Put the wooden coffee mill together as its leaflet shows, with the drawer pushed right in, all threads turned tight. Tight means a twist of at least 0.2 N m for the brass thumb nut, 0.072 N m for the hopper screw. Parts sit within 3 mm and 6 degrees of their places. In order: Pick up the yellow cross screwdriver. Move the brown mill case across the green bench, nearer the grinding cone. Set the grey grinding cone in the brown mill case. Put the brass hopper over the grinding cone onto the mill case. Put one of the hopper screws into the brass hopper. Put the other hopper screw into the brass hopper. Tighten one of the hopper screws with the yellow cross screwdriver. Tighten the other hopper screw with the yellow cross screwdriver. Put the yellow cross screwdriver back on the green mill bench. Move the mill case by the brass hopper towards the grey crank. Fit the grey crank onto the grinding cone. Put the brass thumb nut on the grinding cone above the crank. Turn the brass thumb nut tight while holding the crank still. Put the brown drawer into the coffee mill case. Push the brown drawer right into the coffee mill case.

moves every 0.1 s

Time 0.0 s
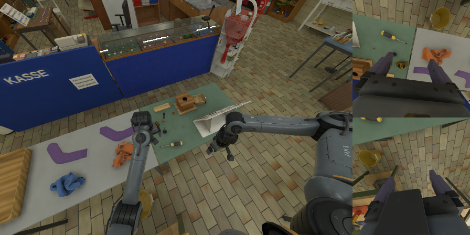C559 R560683303500600500590500543094e627586292 L464665313500600500410500457094e457639228

hold
B500497500
B502488500
B503476500
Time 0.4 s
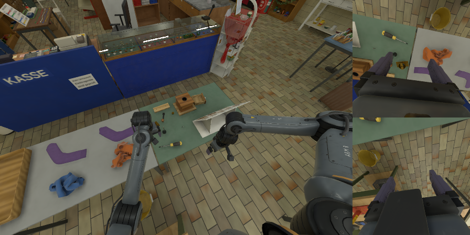C559 R560684303500600500590500543094e626586291 L463665313500600500410500457094e456639227

B505465500
B506455500
B507447500
B507442500
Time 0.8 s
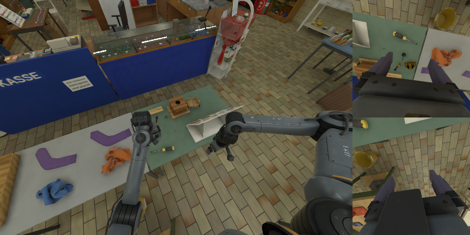C559 R560684303500600500590500543094e627586292 L463665313500600500410500457094e457639228

B508439500
B508438500
B508438500
B508442500
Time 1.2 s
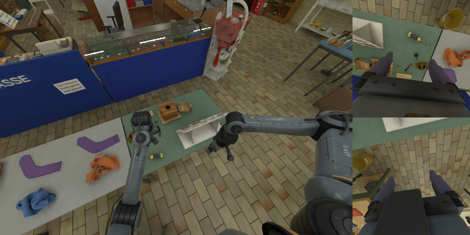C559 R560683303500600500590500543094e624586290 L464665313500600500410500457094e454639226

B507448500
B506456500
B504465500
B503476500
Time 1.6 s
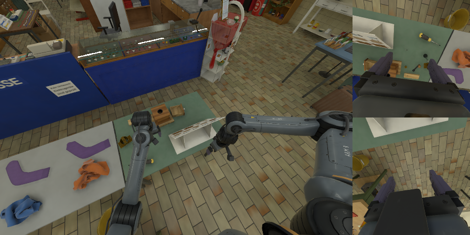C558 R561683304500600500590500543094e626586291 L464665313500600500410500457094e455639227

B502488500
hold
hold
hold
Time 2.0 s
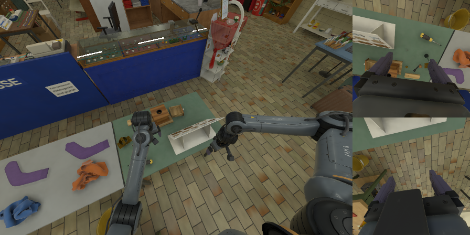C559 R560684303500600500590500543094e627586292 L463665313500600500410500457094e457639228

hold
hold
hold
R500502500 L500502500
R500506500e500506500 L500506500e500506500
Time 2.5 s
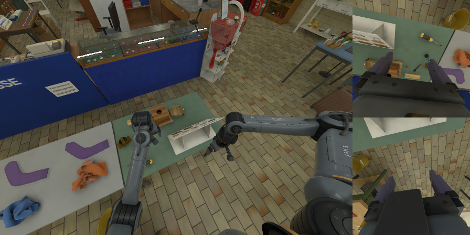C559 R560684303500600500590500543094e627586292 L464665313500600500410500457094e457639228

R500513500e500514500 L500513500e500514500
R500519499e500519500 L500519500e500519500
R500524500e500521500 L500523500e500521499
R500525500e499522500 L500525500e500521499
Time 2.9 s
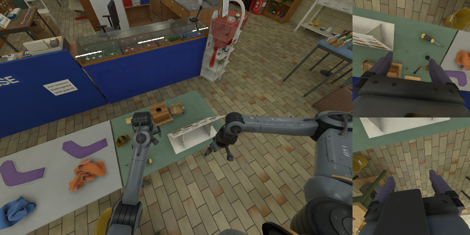C559 R560685303500600500590500543094e627585292 L464666313500600500410500457094e457638228

R500522499e500521500 L500522500e500520499
R500519500e500519500 L500520500e500520500
R500519501e500520500 L500519500e500520500
R500520500e500520500 L500519500e500520500
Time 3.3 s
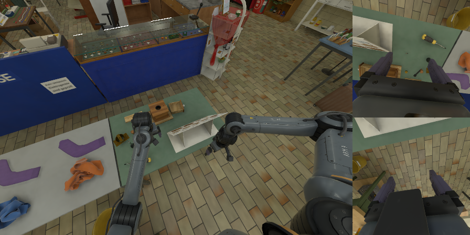C559 R560685303500600500590500543094e626586292 L464667313500600500410500457094e457639227

R500519500e500520500 L500519500e500520500
R500520500e500520500 L500520500e500520500
R500520500e500520500 L500520500e500520500
R500520500e500520500 L500520500e500520500
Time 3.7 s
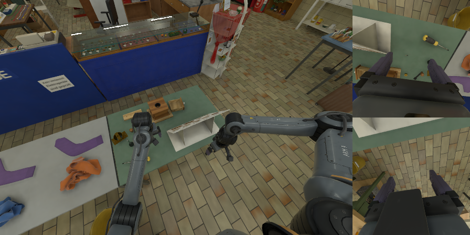C559 R560685303500600500590500543094e626587292 L464667313500600500410500457094e457640227

R500519500e500520500 L500519500e500520500
R500517500e501519500 L500517500e500519501
R500512500e501516499 L500512500e499518502
R500506500 L500506500
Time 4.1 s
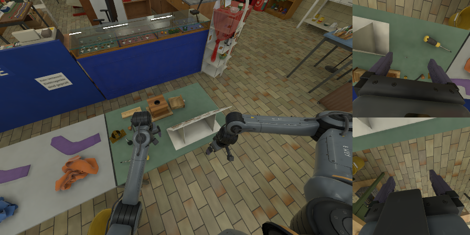C559 R560683303500600500590500543094e627585292 L464665313500600500410500457094e457639228

hold
R500500501 L500500501
hold
hold
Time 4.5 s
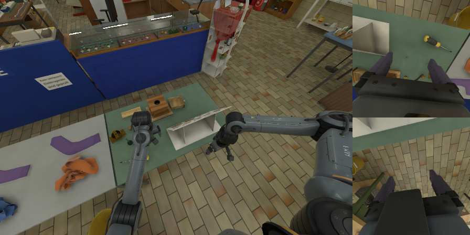C559 R560684303500600500590500543094e627586292 L464665313500600500410500457094e457639228

L492501503505502506460
L484501507510505512460
L477502511514508517460
L473501514518510521460
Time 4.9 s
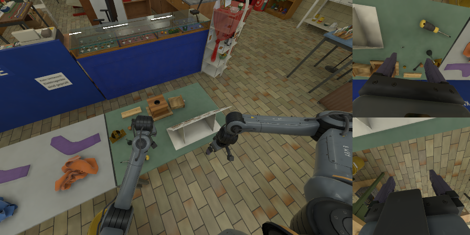C559 R560684303500600500590500543094e627586292 L456665317480596518407487464067e448641225

L471500514520512523500
L470500513520513522500
L471501512518515522500
L472501510517518521500
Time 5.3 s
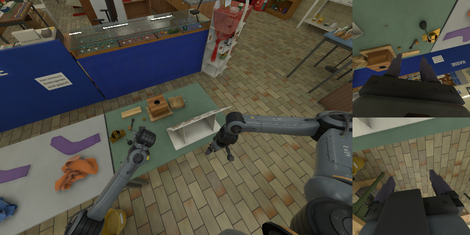C559 R560684303500600500590500543094e627586292 L443666322456575550410463478049e423637219

L472502506515520520500
L473504502512523519500
L474507497507526517500
L477510492502528515500
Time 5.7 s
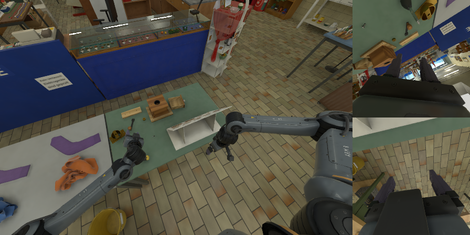C559 R560684303500600500590500543094e627586292 L431668322462554575420440503049e398619214

L483514486496529512500
L488517482490529510500e474480471
L493521478484527507500e479480479
L496522477479525505500
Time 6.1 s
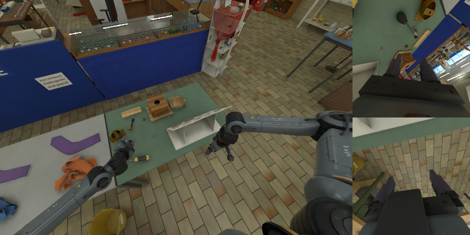C559 R560683303500600500590500543094e627586292 L427675314484561577436434539049e387609203

L499523475476523504500
L501523475474521504500
L503525476473518504500
L504526477472516503500
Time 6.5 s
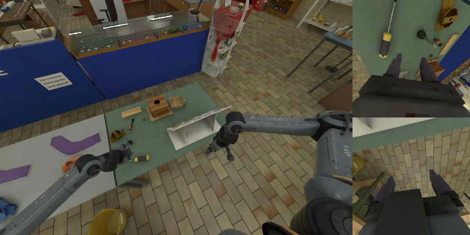C559 R560683303500600500590500543094e627586292 L427687302503588547462458582049e385604206

L506526479472515504500
L506525483473512504500
L506523489477509504500e529499544
L506520493482507504500
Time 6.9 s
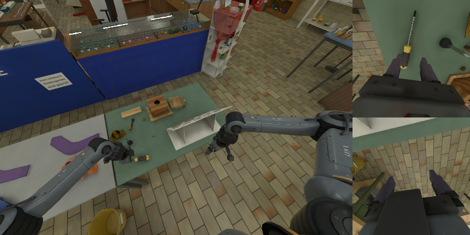C559 R560683303500600500590500543094e627586292 L429699294503599511478490597049e395603224

L505514496487505504500
L504510497491503503500
L502505499
hold
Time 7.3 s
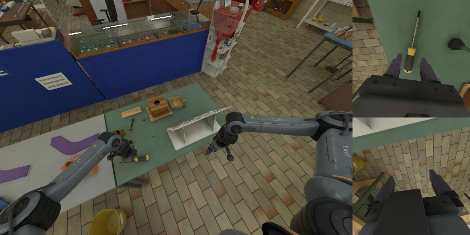C559 R560684303500600500590500543094e627586292 L430702293500600500482500598049e402604232

hold
hold
L501500500
hold
hold
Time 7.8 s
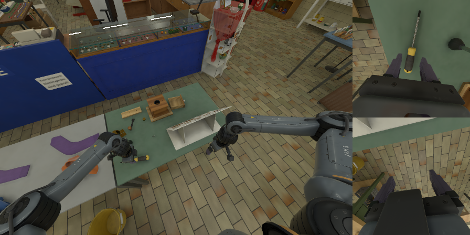C559 R560684303500600500590500543094e627586292 L431702293500600500482500598049e402604232

hold
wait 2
L500512501
L500524501
L501527501500501500500
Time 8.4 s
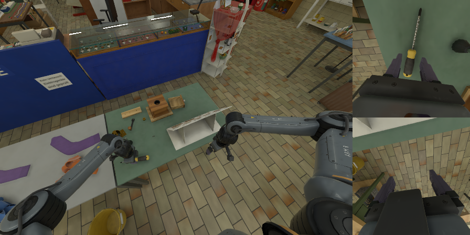C559 R560684303500600500590500543094e627586292 L431709294500600500482500598049e404607233

L500523501
L500520501
L500516500500500500500
L500512500
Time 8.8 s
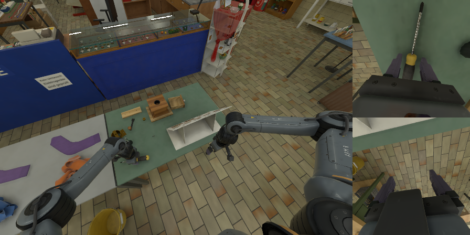C559 R560684303500600500590500543094e627586292 L431717294500600500483500599049e409611234

L500510500
hold
hold
L500500501500500500460
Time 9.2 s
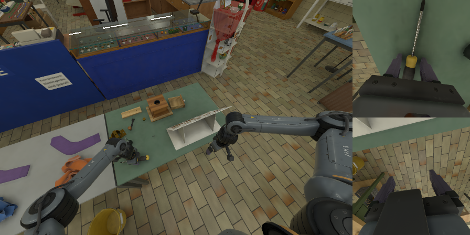C559 R560684303500600500590500543094e627586292 L431719294500600500483500599049e410612234

L500500500500500500460
L500500500500500500460
hold
hold
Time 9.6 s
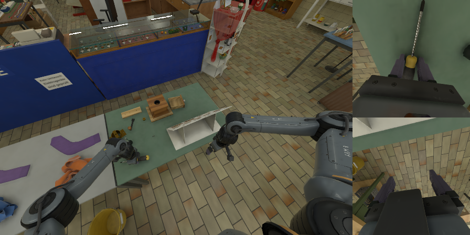C559 R560684303500600500590500543094e627586292 L431719294500600500483500599036e410612234

L500500500500500500464
hold
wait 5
R492500490 L500486500
R484500480 L501470500
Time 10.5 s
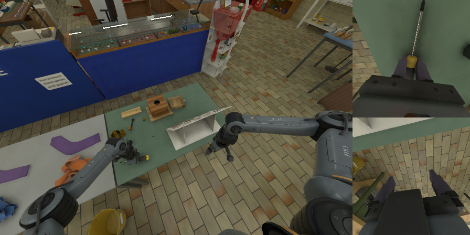C559 R559683302500600500590500543094e626587292 L431717294500600500483500599027e409611234

R477500472 L500459500503501499500
R475500470 L503456499507503498500
R479501472 L508454497515506495500e462490463
R483500478e481507512 L512453496522509493500
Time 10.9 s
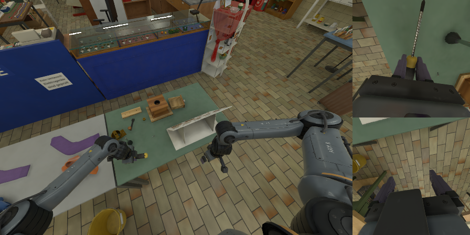C559 R550684290500600500590500543094e618592297 L432700294502600509487492599027e396605224

R487500483e483502511 L515450494527511492500
R490500489e487500509 L518445495530512491500
R495500493e492500505 L518442494531512491500
L518441493531512491500
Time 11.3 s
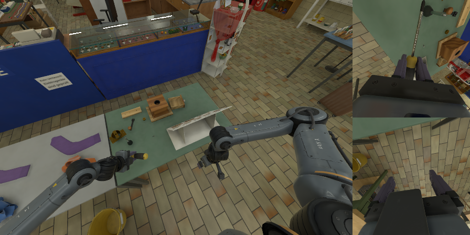C559 R545683284500600500590500543094e613592301 L440674291520584551501448585027e381600197

L518440493531513491500
R500500501 L518440493532513491500
L518439492532512490500
L517438491532512490500
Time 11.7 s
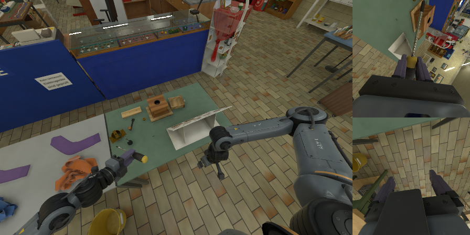C559 R545683284500600500590500543094e613592301 L448647287541549577505414552027e377595173

L516439490531512491500
L515443490530511492500
L513451491526510493500
L510460492521508494500
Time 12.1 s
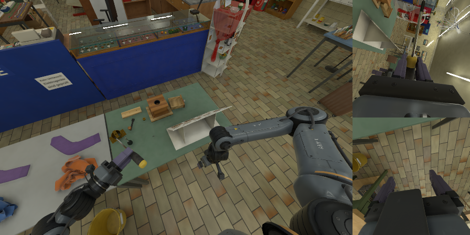C559 R545683284500600500590500543094e613592301 L455622283558508581499401511027e377592164

L507471494515506495500
L505481496511504497500
L502490498506502498500
hold
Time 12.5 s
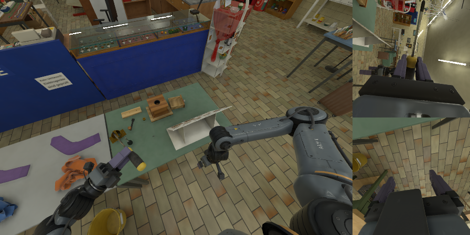C559 R545683284500600500590500543094e612592301 L457612281563492577495400493027e378593164

L500500500
hold
hold
B500501503
B500501510
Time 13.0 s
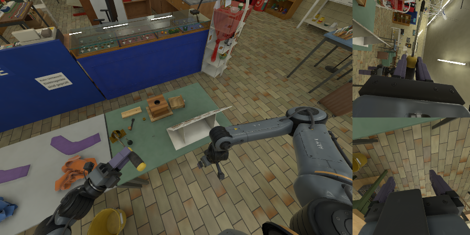C559 R545683284500600500590500543094e612592301 L457612281563491577494400493027e378593164

B500500520
B500500529
B500500538
B500500546
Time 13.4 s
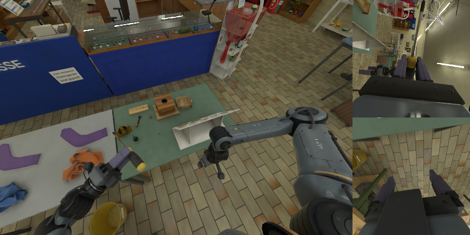C559 R545683284500600500590500543094e612592301 L457612281563491577494400494027e378593164

B500500553
B500500559
B500500565
B501500570
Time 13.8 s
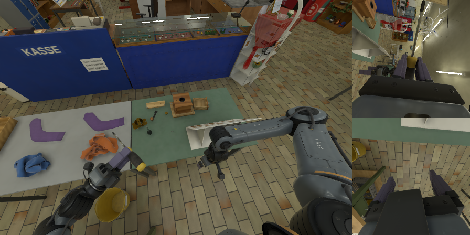C559 R545683284500600500590500543094e612592301 L457612281563491577494400494027e378593164

B501501574
B500501577
B500500579
B500500579
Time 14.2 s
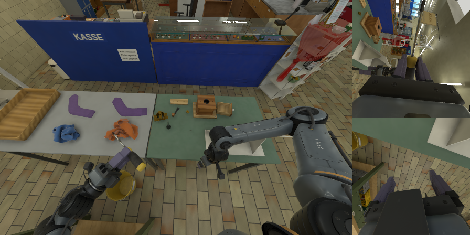C559 R545684284500600500590500543094e613592301 L457612281563492577495400494027e378593164

B500500579
B500500577
B500501574
B500501570
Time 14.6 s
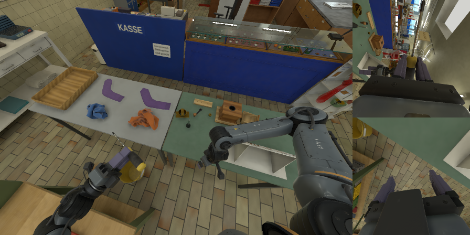C559 R545683284500600500590500543094e612592301 L457612281563492577494400494027e378593164

B501500566
B501500560
B500500553
B500500545
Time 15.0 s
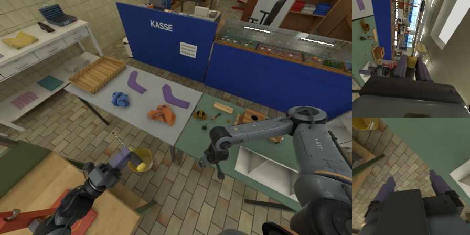C559 R545683284500600500590500543094e613592301 L457612281563491577494400494027e378593164

B500500538
B500500529
B500500520
B500500511
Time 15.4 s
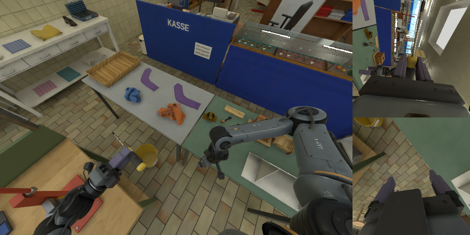C559 R545683284500600500590500543094e612592301 L457612281563491577494400494027e378593164

hold
hold
R511501508496495501460
R524503518491490502460
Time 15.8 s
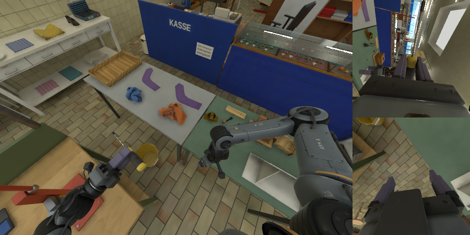C559 R547684285500600497589502546094e615591300 L457612281563492577494400494027e378593164

R538504526488487503460
R545505531487485505500
R550504532490486507500
R552503531493488508460
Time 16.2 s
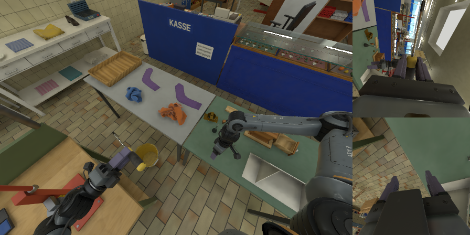C559 R566686298495598479577517562067e630584289 L457612281563491577494400494027e378593164

R553502530496490508460
R552501530499492509460
R553501529501494510462
R555501528503495510500
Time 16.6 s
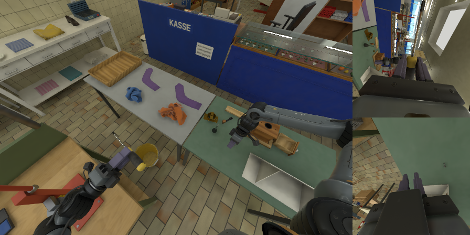C559 R586686310486596474566529569017e638579281 L457612281563491577494400494027e378593164

R555500527504495510500
R554498527506496510500
R555498526507496509500
R556498525507496508500
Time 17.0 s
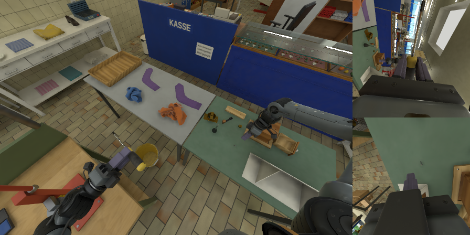C559 R614686324471594480555533576000e641577277 L457612281563491577494400494027e378593164

R555497526508495508500
R555496525509494507500
R550497522509493504500e485509518
R544498519509492501500e482511523
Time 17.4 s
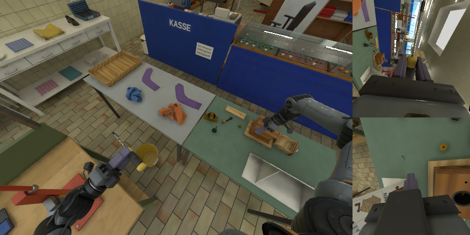C559 R635684334462592488546530583000e636581283 L457612281563491577494400494027e378593164

R543496520509490499500e473516528
R548496521510484494500e469518529
R548493525512477488500e475513521
R538493521510476484500
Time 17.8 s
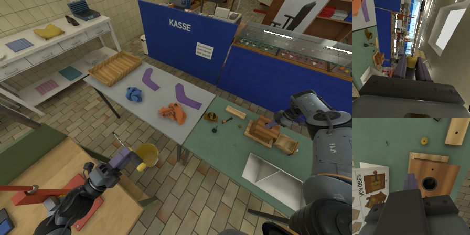C559 R658682344471596495523512597000e624588294 L457612281563491577494400493027e378594164

R526496515507478482500
R516497510505482484500
R510497507504486487500
R507498505502490491500
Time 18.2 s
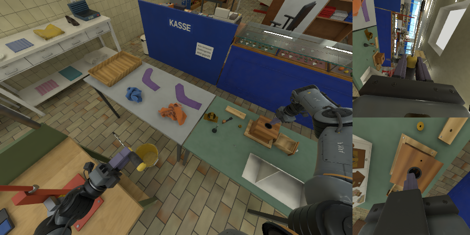C559 R666680349495600499496501600000e627582292 L457613281563491577494400493027e378594164

R504499503501494494500
hold
hold
hold
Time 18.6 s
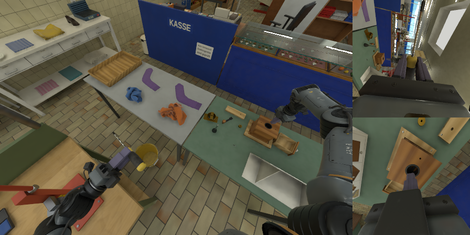C559 R667680350500600500491500600000e629581291 L457613281563491577494400494027e378594164

hold
R500500500
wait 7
R499500501
hold
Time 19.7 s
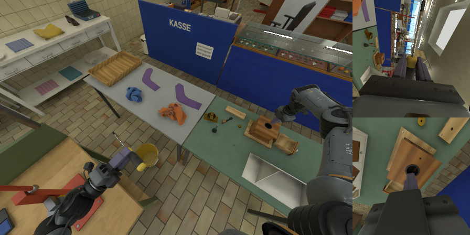C559 R667680350500600500491500600000e628581291 L457613281563491577494400494027e378594164

hold
hold
R502512501
R504525502500499500500
